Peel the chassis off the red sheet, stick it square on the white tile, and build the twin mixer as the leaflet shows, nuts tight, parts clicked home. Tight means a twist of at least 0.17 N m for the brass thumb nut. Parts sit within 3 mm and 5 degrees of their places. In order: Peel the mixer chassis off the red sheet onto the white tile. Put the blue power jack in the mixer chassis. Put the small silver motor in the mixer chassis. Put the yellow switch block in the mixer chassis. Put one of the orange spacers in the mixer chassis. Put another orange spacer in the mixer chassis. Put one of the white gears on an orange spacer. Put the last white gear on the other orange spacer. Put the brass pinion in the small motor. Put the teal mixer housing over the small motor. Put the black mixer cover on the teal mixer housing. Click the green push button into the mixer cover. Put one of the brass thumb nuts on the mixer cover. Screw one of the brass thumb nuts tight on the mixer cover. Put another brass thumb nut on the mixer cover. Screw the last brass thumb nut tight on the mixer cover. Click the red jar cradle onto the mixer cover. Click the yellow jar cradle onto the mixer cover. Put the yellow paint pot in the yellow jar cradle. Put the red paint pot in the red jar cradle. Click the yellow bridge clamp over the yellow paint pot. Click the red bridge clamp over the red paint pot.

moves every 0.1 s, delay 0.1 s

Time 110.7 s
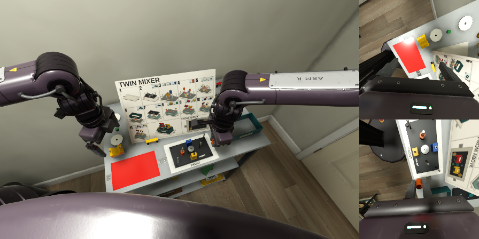C556 R532641319500600500479500598016e593540291 L437626314500600500517500599110e377544276 E509556

R482516509500495501500
R494515503501497501500
R500509500
hold
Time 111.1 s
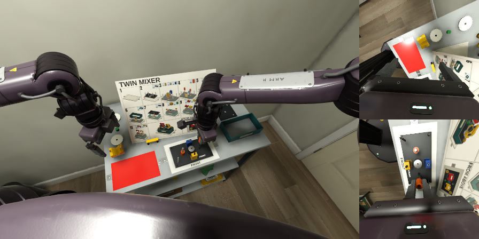C556 R523648323500600500469500595016e583545296 L438626314500600500517500599110e378544276 E509556

hold
hold
hold
hold
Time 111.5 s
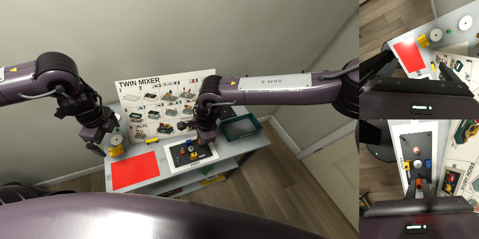C556 R522648324500600501469499595016e583545296 L437626314500600500517500599110e377544276 E509556

hold
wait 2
R502501499
R503504499500501499500
R503506499
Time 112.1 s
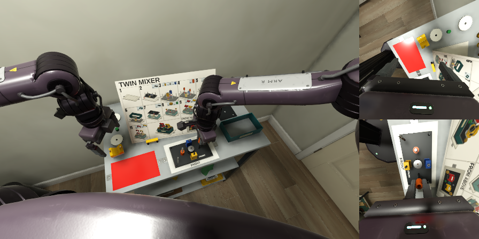C556 R523649324500600501469499595016e583545296 L438626314500600500517500599110e377544276 E509556

R502507498500500500500
R501505498
hold
hold
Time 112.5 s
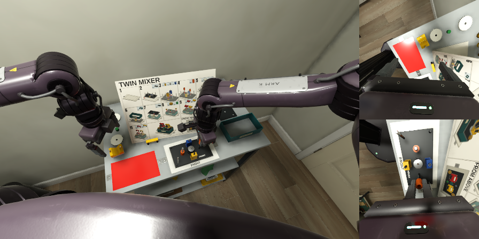C556 R523651323501600500470500595016e582547296 L438626314500600500517500599110e377544276 E509556

hold
R500507499
R501516499e494507503
R501521499
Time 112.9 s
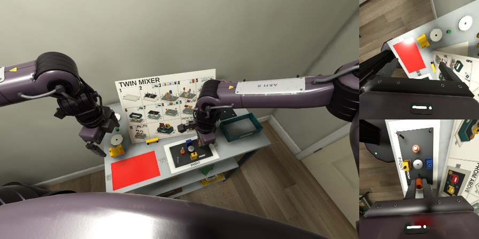C556 R523654324501600500470500595016e582548296 L437626314500600500517500599110e377544276 E509556

R501522499
R501520499
R501516499
R501511499
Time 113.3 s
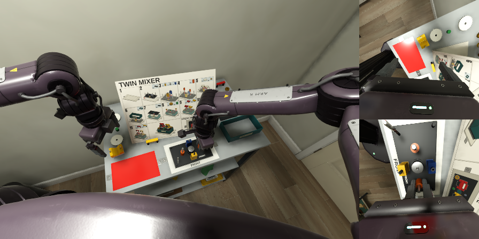C556 R523663324500600500470500595016e580553297 L438626314500600500517500599110e377544276 E509556

R500508498
R500504499
hold
hold
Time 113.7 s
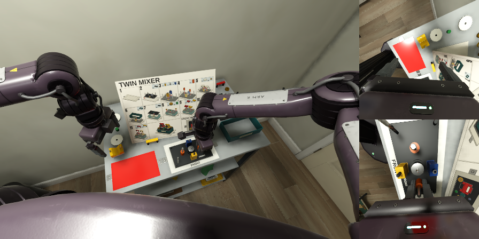C556 R523666324500600500470500595016e579555297 L437626314500600500517500599110e377544276 E509556

hold
R501501499500500500510
hold
hold
hold
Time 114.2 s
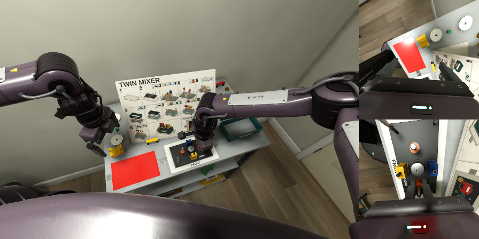C556 R523666324500600500469500595023e579555297 L437626314500600500517500599110e377544276 E509556

hold
hold
hold
hold
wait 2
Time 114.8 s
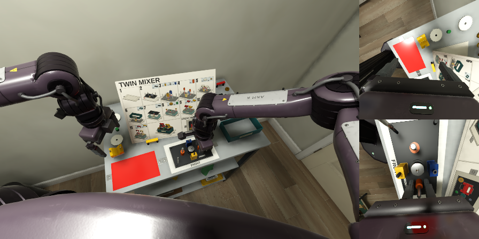C556 R523666324501600500470500595026e579556297 L438626314500600500517500599110e377544276 E509556

R501488499 L496506507500503500464
R501474499 L490513515500507500500
R501462499 L485520522500509500500
R503457497e509473497 L483524527500511500500
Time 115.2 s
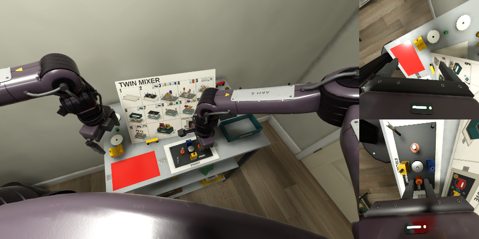C556 R523659324501600500470500595026e580553297 L434630319500600500524500597110e377544277 E509556

R514461491 L482528528501512500500
R527470484 L483531527501511500500
R537479479 L486535522501509500500
R542484477 L490537517501508500500
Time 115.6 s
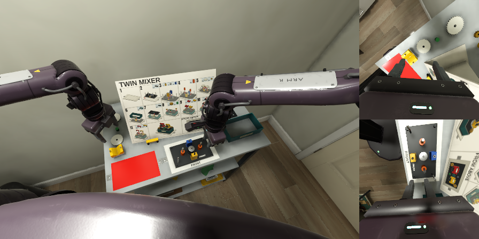C556 R532643319501600501470499595026e590542293 L427644331500600499540501592074e380546281 E509556

R543487477e537490473 L494536511501505500500e509505518
R543488476e536488469 L496532505501502500500
R542487476 L498524502501501500500
R542486476 L500516499e504510505
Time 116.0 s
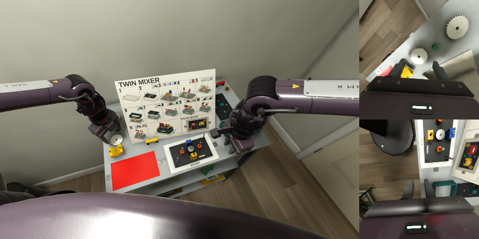C556 R550637309500600501470499595026e607536280 L423659336500600500546500589074e383549287 E509556

R543487476 L501507498e502508502
R542488476
R542487477 L501499499
R542487477
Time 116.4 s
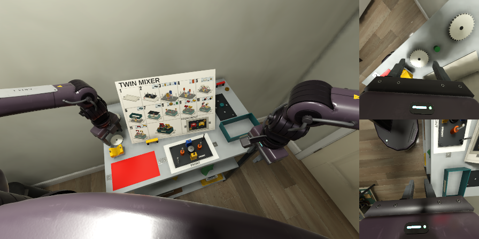C556 R568632299500600501469499595026e621535260 L423663336500600500546500589074e384552288 E509556

R537489479
R531491482500500500500
R524492487
R516494491
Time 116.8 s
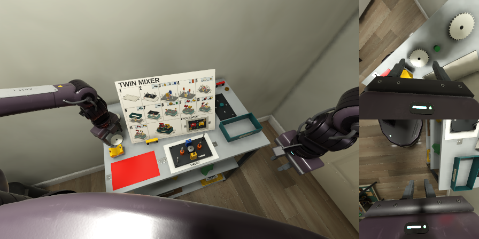C555 R583627291500600501469499595026e629540239 L423663336500600500546500589074e383552289 E509556

R508497495
hold
hold
hold
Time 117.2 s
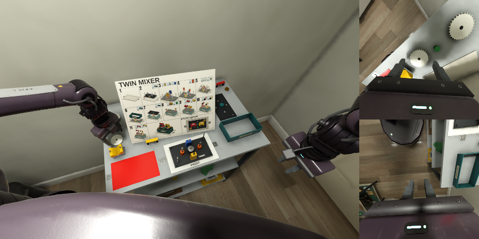C555 R586626289500600501469499595026e630542232 L423663336500600500546500589074e384552289 E509556

L500499499
hold
L501499499
hold
L501499498
hold
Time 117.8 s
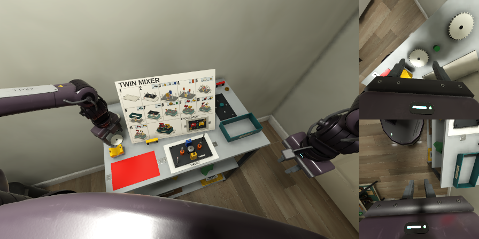C555 R586626289500600501469500595026e630542233 L424663336500600500546500589074e384552289 E509556

L500499499
hold
L500505499
L499514498
